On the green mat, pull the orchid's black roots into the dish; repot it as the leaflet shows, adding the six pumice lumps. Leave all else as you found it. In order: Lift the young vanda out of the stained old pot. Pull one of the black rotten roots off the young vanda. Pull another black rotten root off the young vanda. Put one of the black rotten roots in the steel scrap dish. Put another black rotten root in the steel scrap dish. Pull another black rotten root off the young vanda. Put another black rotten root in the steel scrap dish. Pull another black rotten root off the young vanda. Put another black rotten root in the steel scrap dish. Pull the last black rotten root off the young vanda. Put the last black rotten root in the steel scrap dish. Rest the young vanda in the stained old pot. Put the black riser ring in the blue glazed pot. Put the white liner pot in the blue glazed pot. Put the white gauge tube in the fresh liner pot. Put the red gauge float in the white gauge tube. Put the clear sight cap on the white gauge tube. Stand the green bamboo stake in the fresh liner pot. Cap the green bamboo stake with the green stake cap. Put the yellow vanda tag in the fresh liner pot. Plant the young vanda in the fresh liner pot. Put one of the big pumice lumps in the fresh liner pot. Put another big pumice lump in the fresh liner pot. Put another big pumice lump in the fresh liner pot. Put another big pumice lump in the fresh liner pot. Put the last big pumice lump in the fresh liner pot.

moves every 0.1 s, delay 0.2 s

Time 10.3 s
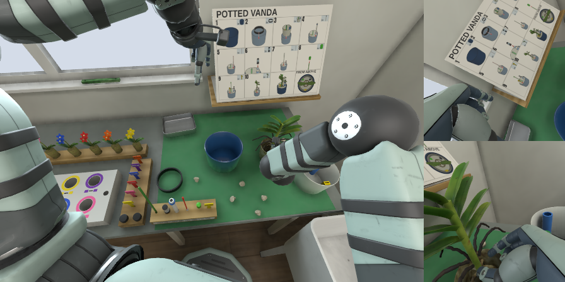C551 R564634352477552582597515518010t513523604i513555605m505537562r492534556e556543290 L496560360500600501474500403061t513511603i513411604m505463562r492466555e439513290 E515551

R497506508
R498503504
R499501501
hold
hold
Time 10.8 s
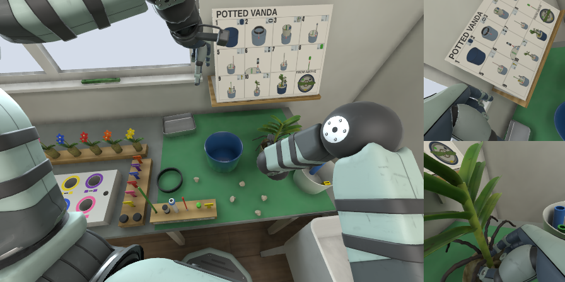C551 R563637356477552582597515518010t513523604i513555605m505537562r492534555e555547291 L496560360500600501474501403061t513511603i513411604m505463562r492466555e439513290 E515551

hold
hold
hold
R501499498
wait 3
Rt500503500i500497500
R499500499t500505500i500496500
Ri500495500
Rt500504500i500495500
Rt500504500i501495500
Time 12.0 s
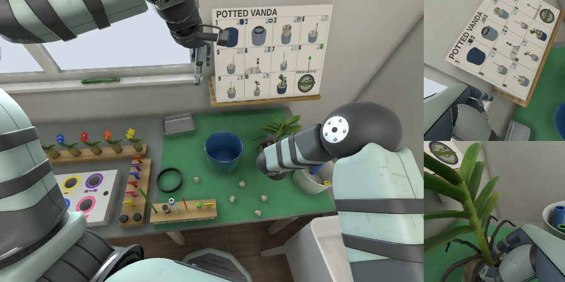C551 R563637356477552582597515518005t513527604i513552605m505537562r492534555e555546291 L496560360500600501474500403061t513511603i513411604m505463562r492466555e439513290 E515551

Ri501495500
Rt500504500i501495500
Rt500502499i500497499
Rt501507498i501493497m500500497r500500498
Rt501506498i501495497
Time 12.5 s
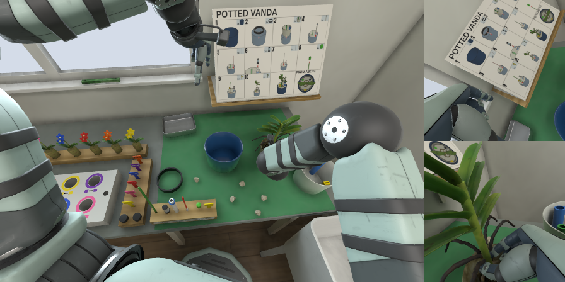C551 R563637356477552582597515518000t513529605i514548606m505537562r492534555e555546291 L496560360500600501474501403061t513511603i513411604m505463562r492466555e439513290 E515551

R500494499i501494498r500500497
R500483499501500500500m500500497
R501473499i500497500r500500498
R501469499502500500500r500501498
R500469499
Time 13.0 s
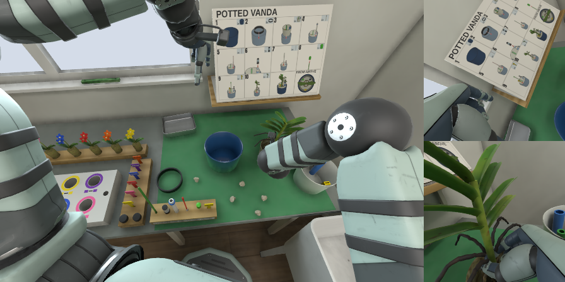C551 R563631356477552582597515518000t513532604i514544605m505537558r492534552e555541289 L496560360500600500474500403061t513511603i513411604m505463562r492466555e439513290 E515551

R500469499501500499500
R500470500i500497499m500500499
R500473500501501500500t501504499i501496498r500500499
R500481499m500500498
R501491499t501505499i501496499r500501498
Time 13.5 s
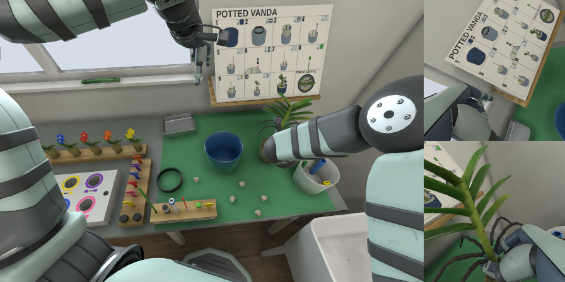C551 R563615357478550584597514518000t513533603i514544605m505537557r491535551e556529282 L496560360500600501474500403061t513511603i513411604m505463562r492466555e439513290 E515551

Rt500504499i501496499m500501498
hold
Rt500504499i500495498r500500499
Rt501510497i501490496e507503502
R499500498t502517493i503484492e523508504
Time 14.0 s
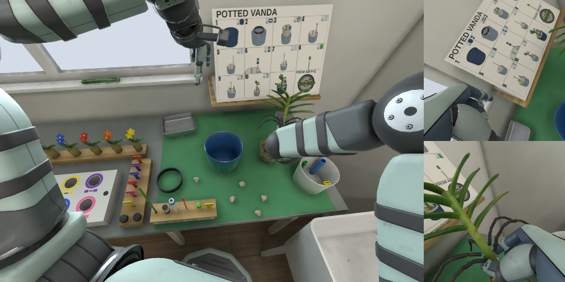C551 R563612357478550584597514518000t513533604i515543605m505538555r491536549e557528281 L496560360500600501474500403061t513511603i513411604m505463562r492466555e439513290 E515551

R500500498500499500500t502518492i503482491m500500499e534513505
R501500499t502518492r500501499e537517505
Re535521505
R500499499i503483491m500500499e533523504
Re530525503
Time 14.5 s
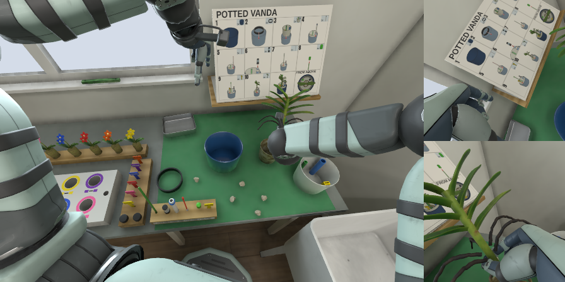C551 R563613357477550584597514518000t512535603i515541604m505538554r491536547e573535283 L496561360500600501474500403061t513511603i513411604m505463562r492466555e438513290 E515551

R499499498e527528503
R499499499e525529502
R497497499502498500500e519522500 L500501498498500499500t500497501i500503501
R490491497505494501500e508503497 L501507498493499497500t500494501i500506501
R482485496508490503500e502487493 L501514497489498495500t500492500i500509499
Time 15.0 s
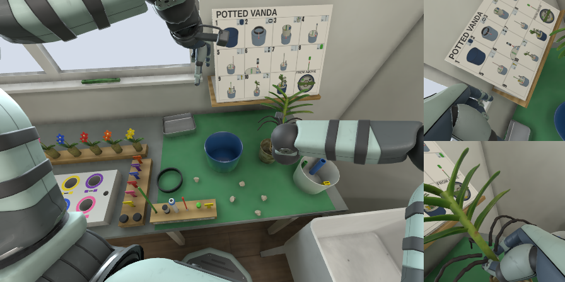C551 R563612357477549584597514519000t512535603i514541604m505538553r491536547e587548283 L496561360500600499474499403060t513510603i513412604m505463562r492466555e438513291 E515551

R476484495510487504500e504486491 L501518496486497493500t500490495i500510494
R475486495511485503500e511493490 L501519496484497492500t500489490i500510490
R476489496511485503500e515496489 L502520497483497492500t500489488i500509488
R479492496511486504500e512494489 L503519497484497493500t500490490i500509491
R482495496510487504500e500486492 L502517496486498494500t500490494i500510495
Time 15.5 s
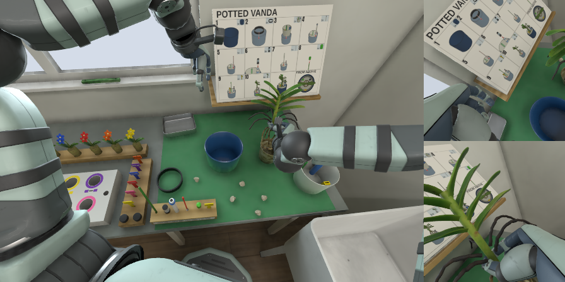C551 R550604355455532583589513544000t512535603i514541604m505538553r491536547e591543279 L497570358514595473478476405036t513494596i513428596m505463562r492466555e438519298 E515551

R484497496508489503500e482478498 L501514496488498494500t501490497i501510499
R485498496508490502500 L500513496489498494500t501491499i501511500
R486499497508490503500t503515493i503486493 L500514496489498495500t501490500i500505500
R487499499508490503500t502509497i501491497m500500499 L501514497489498495500i501505500
R488499499508490503500t502506498i501494498 L502514498489498495500i501504500
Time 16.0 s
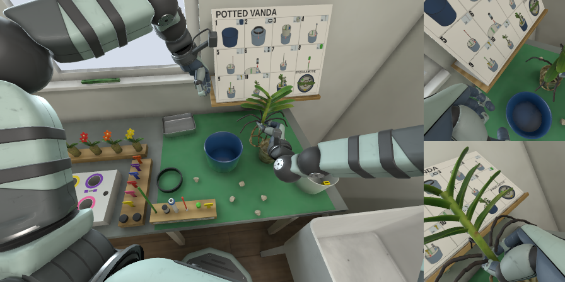C551 R542603353437516576578508562000t512535603i514541604m505538553r491536547e579533279 L499579356525584452478456413015t514481590i514443591m505463562r492466555e437525304 E515551

R488499499508490503500 L501514497489498495500t500502500i500502500
R487499498509489503500t502509497i502491496 L501514496489498495500t500502499i501506498m500500499r500500499
R485504496506490504500t502512496i502489495e483537520 L501513496490498495500t500502500i500501500m499500500r500500501
R486504496504492504500t502514495i502487494e553531511 L502510497492498496500t501497500m500500501r500500501
R495498498506494503500t503516493i503486493e569526504 L504507497493499497500t500496499i500502500m500500499r500500499
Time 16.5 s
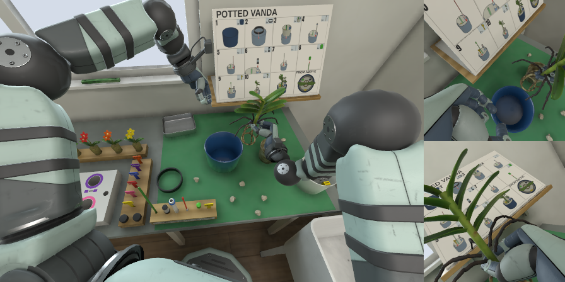C551 R534604353423504564564502577000t512534604i515542604m505538552r491536547e553543289 L500587354535569437476441423010t514478590i515448590m505464562r492466555e436533309 E515551

R498496498507494502500t503518492i503484491e544524501 L505507496494499497500t500499500i499499501m501500500r500500499
R493499497505494502500i502483491e526522500 L501507496494499497500t500500499i500501500
R488502497505494502500t504518492e523524500 L498508497493499497500t500500501i500498501m500500501r500500501
R480508497508491503500e525540501 L499514497490498495500i500499500
R474515497510487503500e518550502 L503519495486498494500
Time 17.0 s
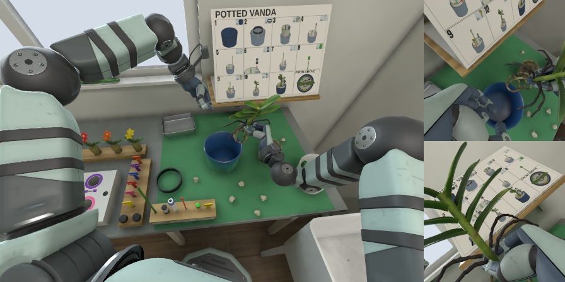C551 R529604352417495555555496583000t510535603i515541604m505538552r491536547e576556291 L500591353540558429474433430008t514476590i515447592m506464562r492466555e435537312 E515551

R474518497510488503500e510550501 L507520489488498495500e504514508
R477516496508490503500e504543499 L510517484492499496500e491519506
R487509495e501525499 L506509486
R495502497501498500500 L501502493
hold
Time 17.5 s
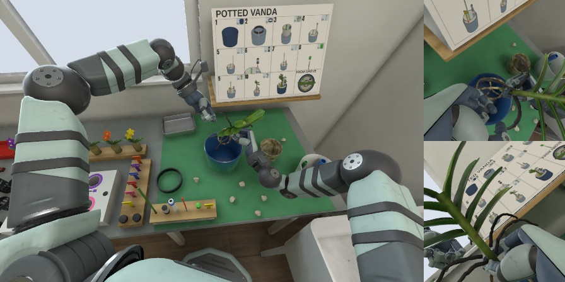C551 R517611350409484538540486590000t511535603i515541604m505538552r491536547e581578290 L503599348546541421470424442008t514475591i515446592m505464563r492466556e431547315 E515551

hold
hold
hold
L501499498
R500499498 L501499497
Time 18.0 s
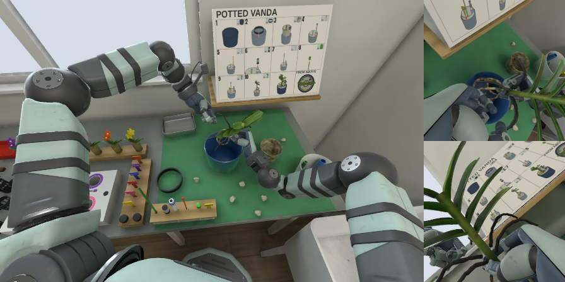C551 R516611350409484538540486591000t511535603i515541604m505538552r491536547e581578291 L504599348546541422470424442008t514475591i515446592m505464563r491466556e431547316 E515551

hold
L500499498500499500500
Rt505518492
hold
L501501497502502500500
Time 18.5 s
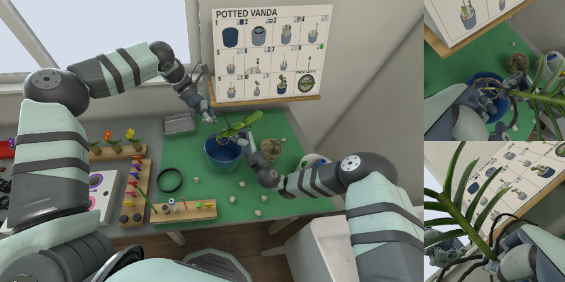C551 R516611350409484538540486591000t511535603i515541604m505538552r491536547e581578291 L504599348547542422471424442008t514475591i515446592m505464563r492466556e431547316 E515551

L501503494505504501500
L501504492508506502500
L501505491510507503500
L502507489510506503500
L503508487507505502500
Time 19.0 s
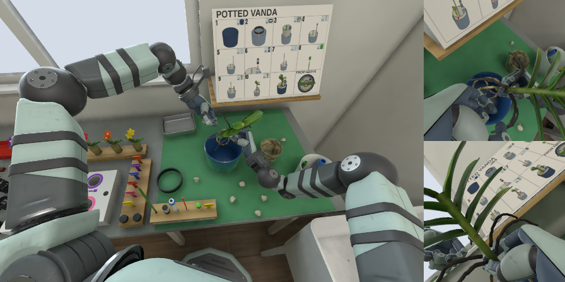C551 R516611350409484538540486591000t511535603i515541604m505538552r491536547e581578291 L504602345539551423467430437008t514475591i515446592m505464563r492466556e430546315 E515551

L505509486504503501500
L506509486
Rt506518492 L504507489
L502503494
hold
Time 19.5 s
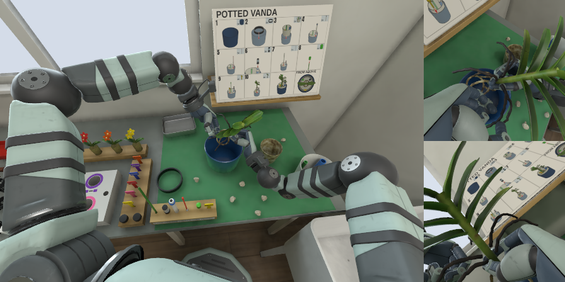C551 R516611350409484538540486591000t511535603i515541604m505538552r491536547e581578291 L506606339534557426466434433008t514475591i515446592m505464563r492466556e428547314 E515551

hold
Lt500499500i500502500
Lt500495500i500505500
hold
Li501505500
Li501505500
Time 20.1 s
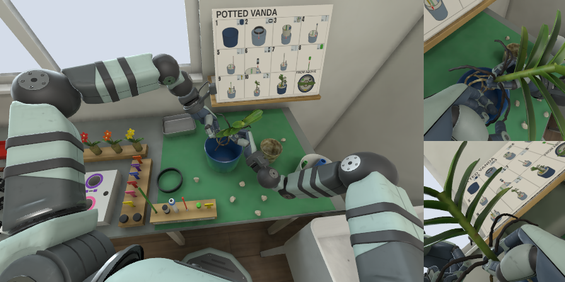C551 R516611350409484538540486591000t511535603i515541604m505538552r491536547e581578291 L506607339534557426466434433003t514472591i515450592m505464563r492466556e427547314 E515551

Lt500498500i501505500
Lt500497500i500505500
Lt500496500i500500499
Lt500496499i500499499
Lt501495496i502507496m500500499r500500499
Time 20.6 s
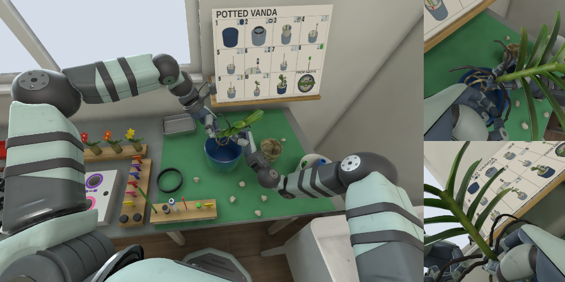C551 R516611350409484537540486591000t511535603i515541604m505538552r491536547e581578291 L506607339534557426466434433000t514469591i516455592m505464563r492466556e428547314 E515551

Lt503484488i504519487m500500498r500500498
Lt505476478i506526476m500500497
Lt506473475i506525474m500500497r500500497
L500499498t506473475i507525473m500500497
L498496495t505475479i506524477m500500497r500500498
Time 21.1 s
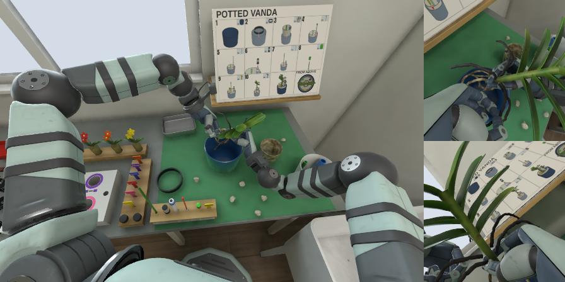C551 R516611350409484538540486591000t511535603i515541604m505538552r491536547e581578291 L506607339534557426466434433000t515466589i516456591m505463560r492466554e427547314 E515551

L495493492t505477482i506523479r500500498
Ri502485492 L493492490t504480485i505522482m500500497r500500498
Ri502487493 L493492490t503483487i505520484r500500498
Ri502488494 L495494492t502486489i504518486m500499498r500499498
Rt501523490i502486492 L497496494t502488491i503516489r500499499
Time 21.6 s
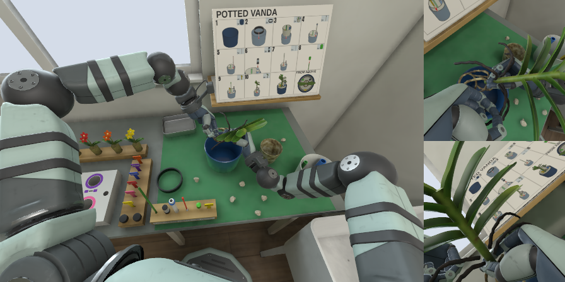C551 R515611350408484537539486591000t514531605i515538603m505538552r491536547e580578291 L504604337535558426466434433000t515465590i516455592m505463556r492466550e425546313 E515551

Lt502491493i503514492m500500501r500499500
Ri503487493 Lt501494495i502511494r500500501
L499498496t500497497i501508496m500501502r500500502
L502502500t499500498i501506497m500500503
L505506504t499499498i501508497r500500502
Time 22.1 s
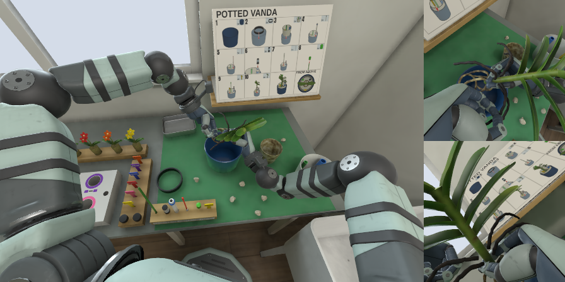C551 R515611350408484537539486591000t514530605i515538603m505538552r491536547e580578291 L504604337535557426466434433000t516465590i515454592m505463556r492465550e424545313 E515551

L504505503t500498498i502509496
Rt504521491i503486492 L502502500
Ri503485492 Lt501495497i502508495
Rt505520492 Lt501494497i501508495
R503499497 Lt500495497i499507495
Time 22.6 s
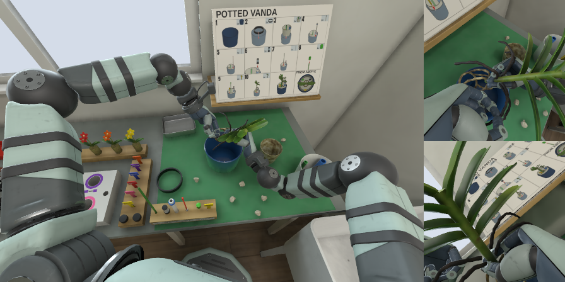C551 R516611350409484538540486591000t512532604i515539603m505538552r491536547e581578291 L505606338534557425466434433000t515467590i518455593m505463559r491465552e426546314 E515551

R515499493i503484491e516503493 Lt500498499i498503498
R527496489t502520491e532501485 L500498500t499500500i498500500
R530481488i503486492e541493479 L496492507t501502500i501500500
R527465491e542481476 L490483516t500503501i500502498
R522464496t505523491i502488494e533478478 L486473522t500503500
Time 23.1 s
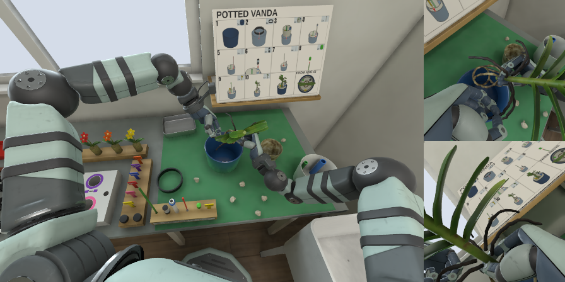C551 R524608347409485538540486591000t510530604i515537603m505538552r491537547e592577285 L505605340534557425465434433000t515466590i518449596m505463559r491465552e427546314 E515551

R518473500t506523491e521481484 L484468523t500504500i500502496
R508484500t507520492i502487493 L490468518t500507501i499494499m500500502r500500502
Ri503485491 L494474512i498493499m500500503r500501502
Rt508518492i503484491 L497485505r500501503
Rt508519492 L499495500m500500502
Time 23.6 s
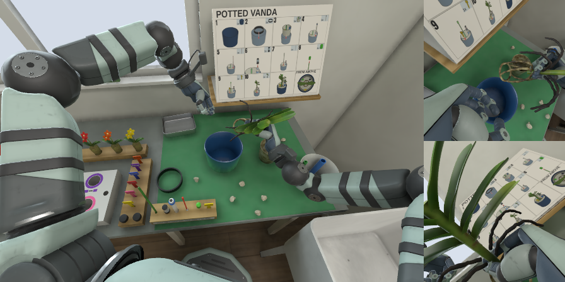C551 R531596347409484538540486591000t509534603i515538603m505538552r491537547e602569278 L499589351534557425466434433005t515473590i516448592m505463560r492466553e435537312 E515551

Li499500500
Ri503486493 Lt499500500
Rt509519492
hold
Ri503485492
